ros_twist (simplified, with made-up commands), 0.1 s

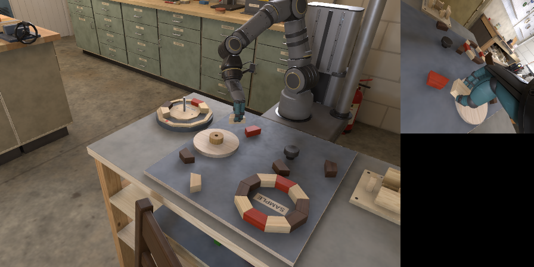R 433 -54 80, 0 2 -100, 70 71 2, 23, tips 13 20 104, 17 56 105, 3 56 105. Base. Camera 1136 350 535, -66 -52 -55, -63 78 1

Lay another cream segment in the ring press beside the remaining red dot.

twist: {linear: {x: 0.108, y: -0.230, z: -0.008}, angular: {x: -0.01, y: 0.00, z: -0.17}}
gripper: {position: 0.008}
thumb: {thumb_x: 0.000, thumb_y: 0.000, thumb_z: 0.000}
index: {index_x: 0.000, index_y: 0.000, index_z: 0.000}
middle: {middle_x: 0.000, middle_y: 0.000, middle_z: 0.000}
cmd_vel: {linear: {x: 0.000, y: 0.000}, angular: {z: 0.00}}
